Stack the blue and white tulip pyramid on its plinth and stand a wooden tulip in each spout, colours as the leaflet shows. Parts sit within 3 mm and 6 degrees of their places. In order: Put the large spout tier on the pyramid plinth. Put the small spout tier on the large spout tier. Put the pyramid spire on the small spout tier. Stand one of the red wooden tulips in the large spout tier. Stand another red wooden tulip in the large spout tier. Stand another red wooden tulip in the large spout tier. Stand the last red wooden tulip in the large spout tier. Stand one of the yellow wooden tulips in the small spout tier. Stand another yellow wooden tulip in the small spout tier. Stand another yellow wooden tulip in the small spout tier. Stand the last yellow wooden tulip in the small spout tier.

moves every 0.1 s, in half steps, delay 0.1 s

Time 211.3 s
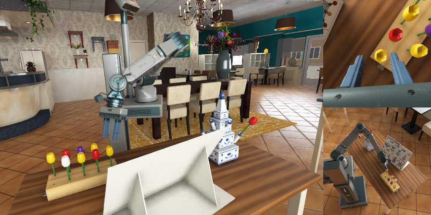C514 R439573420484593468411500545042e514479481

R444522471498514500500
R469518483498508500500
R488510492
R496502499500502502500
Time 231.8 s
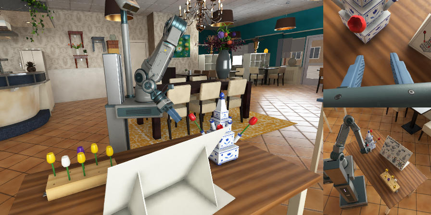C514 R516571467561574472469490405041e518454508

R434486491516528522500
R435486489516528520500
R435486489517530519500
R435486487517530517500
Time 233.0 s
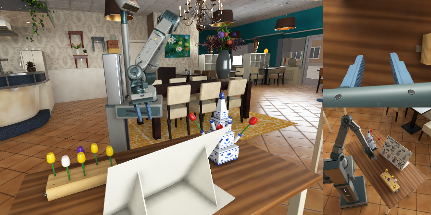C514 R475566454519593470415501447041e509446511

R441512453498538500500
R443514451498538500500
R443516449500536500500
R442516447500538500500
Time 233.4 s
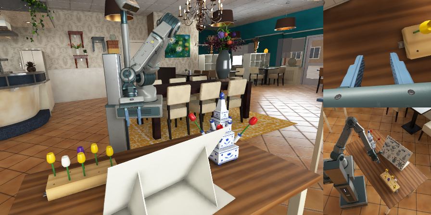C514 R463569444510593466404500473041e509452502

R442520443500538500500
R443522439498538500500e499552445
R440524435498536500500
R442526435500534502500
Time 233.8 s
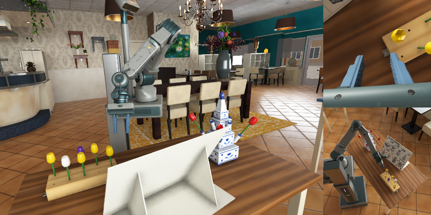C514 R450573431500593464400501500041e508462490

R447526438500530502500
R462520454498522500500
R477512470498512500500
R487504486
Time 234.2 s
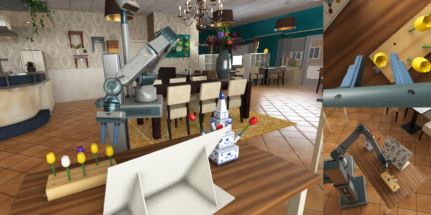C514 R441578419493593465402500519041e505472480

hold
hold
hold
hold
R500512502500502500500
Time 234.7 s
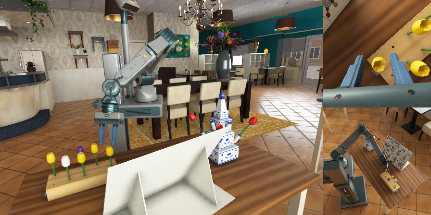C514 R440578418493593465402500520041e504474479

R500528502
R500548502
R500560500
R502564500
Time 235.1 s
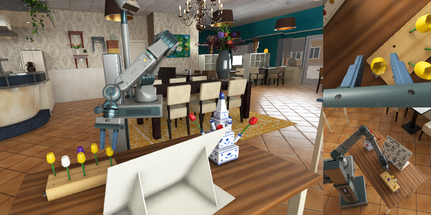C514 R440585419492593465402500521041e504477477

R500560500e500544478
R500544502
R500528502
R500512500
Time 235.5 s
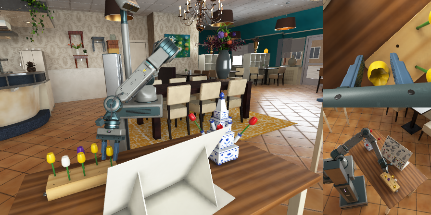C514 R440596419492593465402500521041e503485472

R500504500
hold
R500500500500500500479
hold
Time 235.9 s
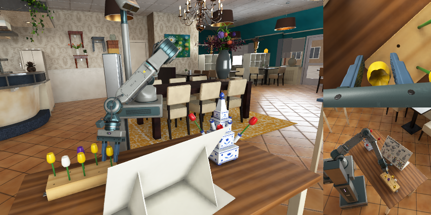C514 R440597419492593465402500521040e503486472

hold
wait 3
R500480500
R500460500
R502438502
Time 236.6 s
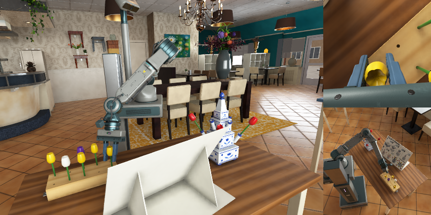C514 R440596419492593465402500521028e503485472

R507426505500498500500
R528422522500492500490
R555426539500486500500
R576438552500482500500e545434573
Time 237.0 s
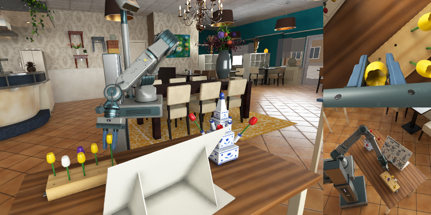C514 R442582420493593464402500518028e505474479

R585450559502480500500
R590458562502478500500
R592462563500478500500
R594466565500476500500
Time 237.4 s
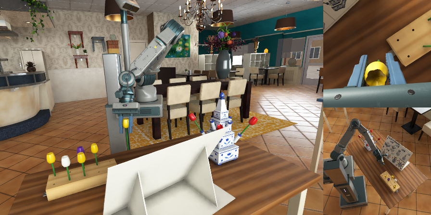C514 R459570432498593464400500504028e513460496

R594468563502474500500
R592470563502472500500e512452595
R592470565500472500500e504454597
R596472565500472500500e494456598
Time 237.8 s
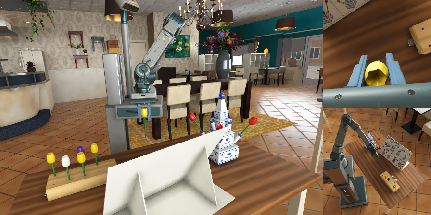C514 R479563446505593464401500485028e517448516

R596472565500472500500e486458596
R596472563502472500500e481464592
R598472562502470500500e479470589
R599472558500470500500e482478584
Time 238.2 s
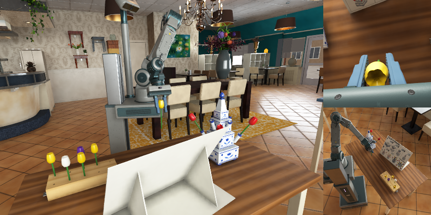C514 R499557460512593466406500465028e514439537

R599472558500470500500e489486581
R601470556501470504500e504500583
R602470552501470508500e520514584
R603472547502472512500e537528585
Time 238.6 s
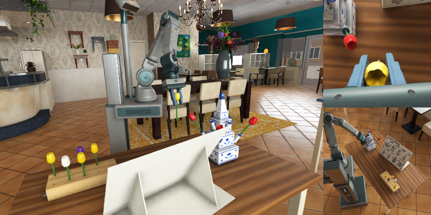C514 R519551473518594470416499446028e512436555

R603472543500474514500e546538579
R605472535501474516500e551546571
R606472527499474518500e550548556
R608472512497476519500e553552538
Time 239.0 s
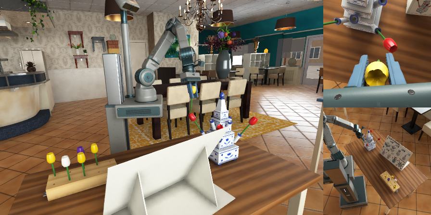C514 R541545482514595473429491430028e521444572

R608472500497476519500
R607476488497478519500
R608482478495478519500
R608492467494480515500
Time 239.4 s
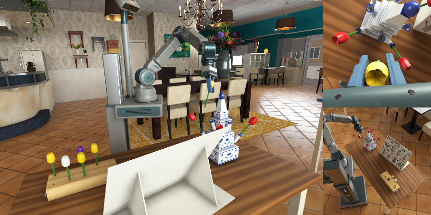C514 R563539483505596473444480419028e533455577

R603504460496482513500
R589520450497482509500
R572530445497484505500
R547528455498490500500
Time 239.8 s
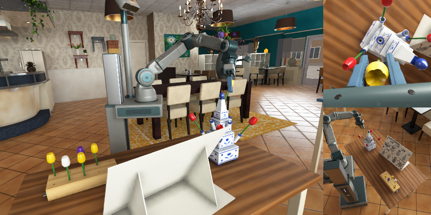C514 R585540475498596470459472413028e545467568

R528520471500494498500
hold
R503502495
R500500500498500500500
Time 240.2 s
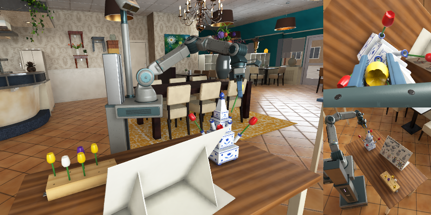C514 R592544468499595470463472411028e550472561

hold
hold
R494512501500500498500
R488524502499498496500
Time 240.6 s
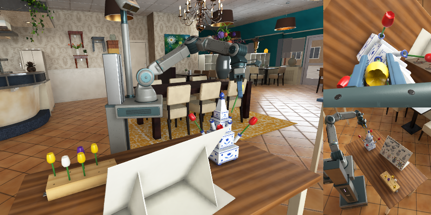C514 R592544468499595469463471412028e550472561

R486532500
R485534496
R485540494
R485542492
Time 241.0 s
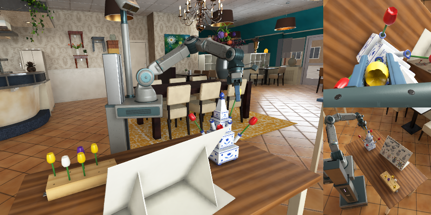C514 R589550468501595469463471411028e550473562

R487536494
R491528493
R493516497
hold
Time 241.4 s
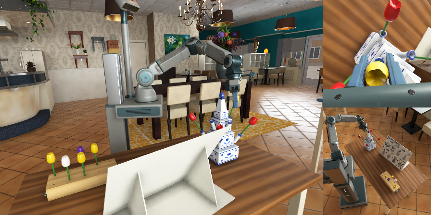C514 R587558467501595468464471411028e551474561

hold
R500502500500500500526
hold
hold
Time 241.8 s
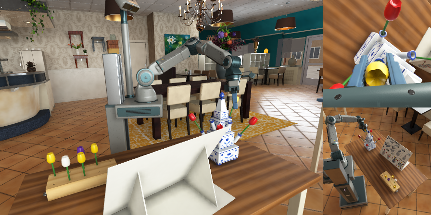C514 R587559467501595468464471412039e551474560

hold
R495492505
R486478513
R466464528502506500500
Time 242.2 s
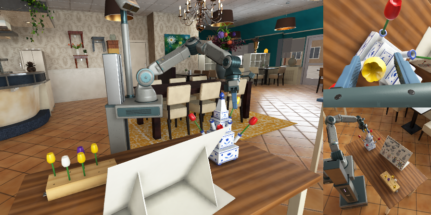C514 R586558467501595468464471412054e551474561

R441458545502514498500
R420470554503518495488
R408492556505522491500
R401512547504524487500e456458538
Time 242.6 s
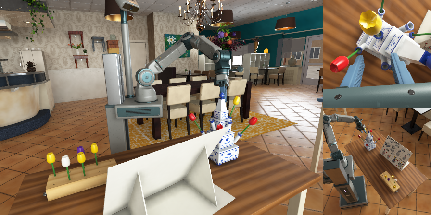C514 R573551477501595470454474415042e544465569

R394522534506526485500
R391522516506528485500
R388518499505530483500
R388514487503530481500
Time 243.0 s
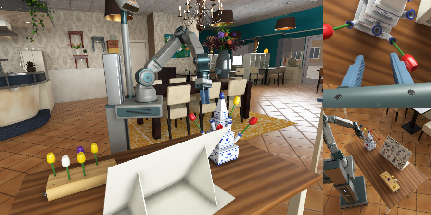C514 R550555482506596473436483425042e534455573

R389512478501532482500
R390508472501532482500
R391506466499534484500e447458428
R390506462500534486500e454468431
